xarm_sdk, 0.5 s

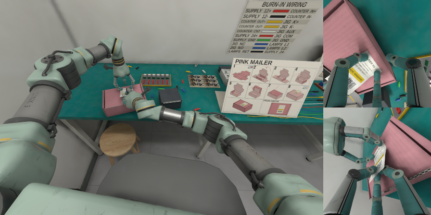R 559 276 901, 65 65 -38, -40 -14 -91, 0, tips 0 -8 146, 5 3 145, -5 3 146. L 650 320 890, 0 -1 -100, 91 42 0, 49, tips 0 32 147, 28 -16 146, -28 -16 146. Base. Head 9 49. Camera 102 14 1375, 64 10 -76, 15 -99 0
right.set_servo_cartesian([559.2, 276.0, 901.1, -112.9, 9.8, -49.2])
right.set_gripper_position(0)
right.move_thumb(0.0, -8.3, 146.1)
right.move_index(5.1, 2.7, 145.4)
right.move_middle(-5.4, 3.1, 146.0)
left.set_servo_cartesian([650.1, 319.7, 890.3, -179.9, 0.3, 115.0])
left.set_gripper_position(292)
left.move_thumb(0.0, 32.5, 146.7)
left.move_index(28.3, -15.9, 146.1)
left.move_middle(-27.9, -16.2, 146.4)
base.move(0.0, 0.0, 0.0)
head.move(8.7, 49.4)

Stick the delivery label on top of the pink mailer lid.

right.set_servo_cartesian([559.3, 276.0, 901.4, -112.9, 9.8, -49.1])
right.move_thumb(0.0, -0.3, 142.1)
right.move_index(-3.9, -2.4, 139.4)
right.move_middle(4.6, -2.9, 140.0)
left.set_servo_cartesian([650.0, 320.7, 882.6, -180.0, -0.1, 115.5])
left.set_gripper_position(293)
left.move_thumb(0.0, 32.1, 146.6)
left.move_index(27.6, -16.8, 147.1)
left.move_middle(-28.0, -16.0, 146.1)
base.move(0.1, 0.0, 0.0)
